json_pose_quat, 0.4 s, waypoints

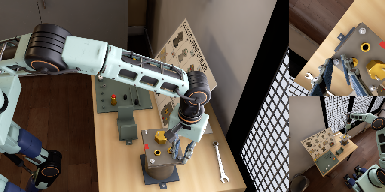R 648 -175 937, 0 0 -100, -86 52 0, 23. Base. Camera 458 -718 1735, 8 71 -70, 100 -7 5
{"arm": {"position": [0.648, -0.175, 0.937], "rotation": [0.000, 0.492, -0.870, 0.000], "gripper": 0.023}, "base": [0.000, 0.000, 0.000]}

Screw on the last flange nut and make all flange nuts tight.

{"arm": {"position": [0.648, -0.175, 0.940], "rotation": [0.000, 0.823, -0.567, 0.001]}}
